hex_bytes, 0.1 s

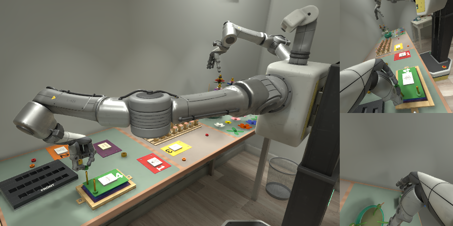R 289 252 1464, 0 100 0, -31 0 95, 104, tips 9 -10 133, 25 112 135, 7 113 135, -11 113 131. L -263 463 657, 21 97 -12, -48 0 -88, 1, tips 18 -38 123, 19 -64 124, 7 -47 73, -11 -45 65. Base. Camera 569, 2 36 93, 100 -5 0

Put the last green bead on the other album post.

8008008008008008000008008008008008008008008008008008008007FB80080F800800800FEA800800800800800800800800800800800800800800800
